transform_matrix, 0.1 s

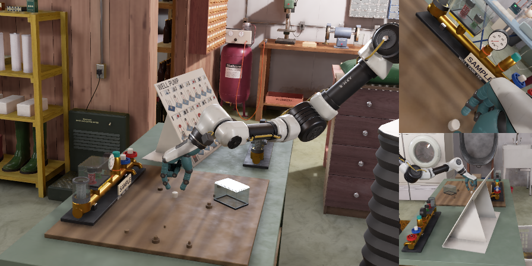R 484 -559 927, 0 0 -100, 66 -75 0, 14, tips 15 26 125, 15 67 126, 6 43 74, -10 40 66, -22 40 59. Base. Camera 1438 411 1482, -70 -65 -28, -69 72 4
matrix: 0.748 0.663 0.001 0.484 0.663 -0.748 -0.004 -0.559 -0.002 0.003 -1.000 0.927; gripper: 0.014; thumb: 0.015 0.026 0.125; index: 0.015 0.067 0.126; middle: 0.006 0.043 0.074; ring: -0.010 0.040 0.066; little: -0.022 0.040 0.059
base: 0.000 0.000 0.000

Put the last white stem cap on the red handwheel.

matrix: 0.748 0.663 0.001 0.484 0.663 -0.748 -0.004 -0.559 -0.002 0.003 -1.000 0.923; thumb: 0.015 0.026 0.124; middle: 0.006 0.044 0.074
